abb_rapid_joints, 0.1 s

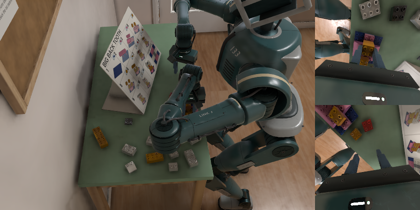R joints 86 37 -85 133 -91 94 23, 297 -98 828, 0 0 -100, 95 -30 -1, 51. L joints 88 32 -98 138 82 -85 25, 258 88 785, 0 1 -100, 99 15 0, 30. Torso joints 258. Base. Camera 268 843 1694, 10 -65 -76, -99 -12 -3
T_ROB_R: MoveAbsJ [85.8,36.8,-85.4,132.9,-90.7,93.6,23.3], vmax, fine, tool0;
T_ROB_R: g_MoveTo 51.4;
T_ROB_L: MoveAbsJ [88.4,32.4,-98.4,138.0,82.2,-85.4,24.6], vmax, fine, tool0;
T_ROB_L: g_MoveTo 30.4;
Set_torso [258.0];
Set_base [0.0,0.0,0.0];

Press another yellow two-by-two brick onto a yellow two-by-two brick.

T_ROB_R: MoveAbsJ [86.0,36.8,-85.2,132.8,-90.5,93.7,23.3], vmax, fine, tool0;
T_ROB_L: MoveAbsJ [88.2,32.3,-98.8,138.0,81.9,-85.5,24.7], vmax, fine, tool0;
T_ROB_L: g_MoveTo 19.4;
Set_torso [256.7];
Set_base [-0.1,-0.1,0.0];
